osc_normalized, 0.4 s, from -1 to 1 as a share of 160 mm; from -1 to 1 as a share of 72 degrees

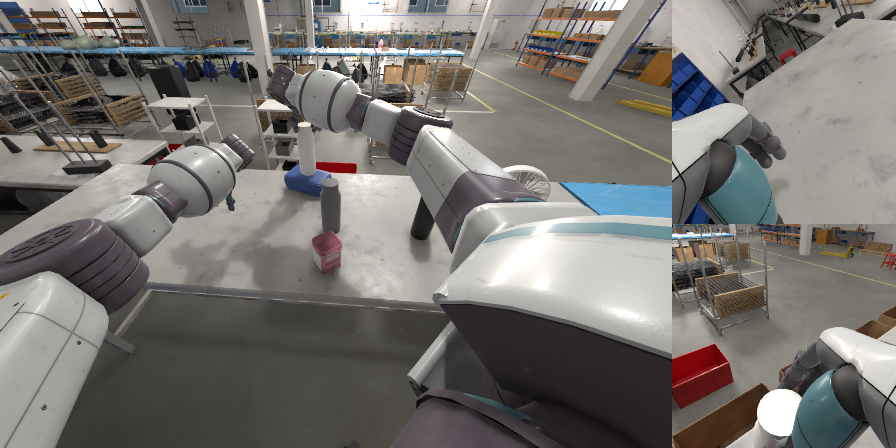R 903 -573 1213, 49 -7 -87, -15 -99 0, 54, tips 22 20 153, 30 94 155, 5 95 155. L 866 -133 1053, 8 12 -99, -64 -75 -14, 96, tips 22 0 153, 30 -116 155, 6 -116 154. Head -40 43. Camera 94 -54 1552, 56 -47 -68, -65 -76 0

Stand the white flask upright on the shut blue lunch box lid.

[-0.003, -0.001, -0.063, 0.005, 0.006, 0.000, 0.34, 0.000, 0.000, 0.000, 0.000, 0.000, 0.000, 0.000, 0.000, 0.000, 0.000, 0.000, 0.000, 0.000, 0.000, 0.000, -0.61, 0.000, 0.000, 0.000, 0.000, 0.000, 0.000, 0.000, 0.000, 0.000, 0.000, 0.000]
